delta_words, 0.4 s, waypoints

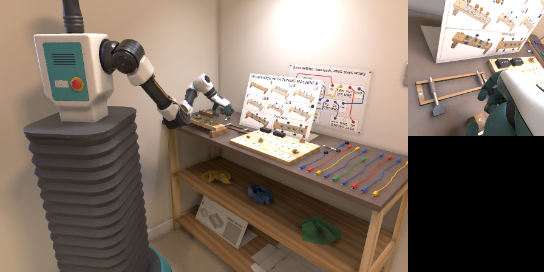R 95 431 1463, 0 100 8, 100 0 -10, 21, tips 16 22 106, 17 72 107, 6 44 74, -10 41 66, -22 39 59. Base. Camera 510, -1 35 94, 100 2 0

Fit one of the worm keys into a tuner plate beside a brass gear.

R right 53 down 9 near 34 tipnear 3 cw 26 tipleft 1 open 1t500500500i500500500m500500500r500500500l500500500 B500500500
